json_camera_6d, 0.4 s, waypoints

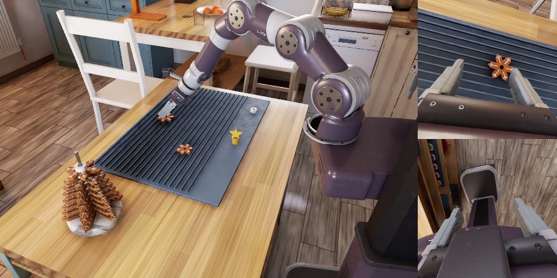R 629 -127 893, -1 81 59, 99 9 -11, 94. L -156 -116 1176, -59 52 62, 30 -56 77, 81. Base. Camera 693, 1 -81 -59
{"right": {"position": [0.629, -0.127, 0.893], "rotation": [0.137, -0.582, 0.801, 0.991, 0.085, -0.108], "gripper": 0.094}, "left": {"position": [-0.156, -0.116, 1.176], "rotation": [-0.748, -0.640, -0.173, 0.304, -0.563, 0.769], "gripper": 0.081}, "base": [0.000, 0.000, 0.000]}

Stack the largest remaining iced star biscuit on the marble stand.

{"right": {"position": [0.629, -0.127, 0.893], "rotation": [0.137, -0.582, 0.801, 0.991, 0.086, -0.107], "gripper": 0.094}, "left": {"position": [-0.171, -0.115, 1.233], "rotation": [-0.727, -0.674, -0.129, 0.380, -0.551, 0.743], "gripper": 0.081}, "base": [0.000, 0.000, 0.000]}
